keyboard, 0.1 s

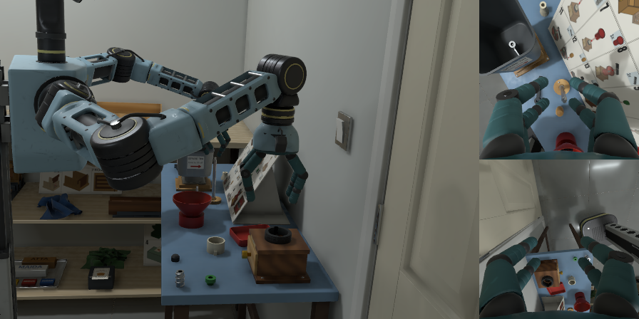R 79 314 924, 0 100 0, -100 0 -4, 62, tips 19 -39 131, 19 39 131, -19 38 131, -19 -39 131. L -60 462 1794, 12 94 32, 94 0 -35, 30, tips 19 23 131, 19 -23 131, -19 -23 131, -19 23 131. Base. Camera 653, 2 27 96, 100 -6 0

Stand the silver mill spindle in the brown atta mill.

R> x1 L> d2 f7 s1
